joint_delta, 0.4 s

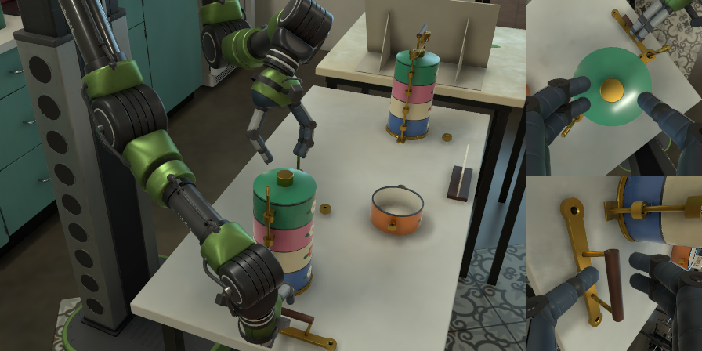R joints 23 26 48 9 -77 -118, 549 -293 57, -4 77 -64, -4 64 77, 29, tips 0 -24 145, 12 23 146, -12 22 146. L joints -34 20 100 43 -104 92, 487 -150 305, 24 -21 -95, -67 -74 -1, 46, tips 0 32 145, 12 -31 146, -12 -31 146. Torso joints 712. Base. Camera 845 -969 842, -37 75 -55, 90 44 0

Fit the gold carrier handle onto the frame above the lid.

R499500497499504501491t500507500i500492500m500493500 L500500500500500500501t500500500i500500500m500500500
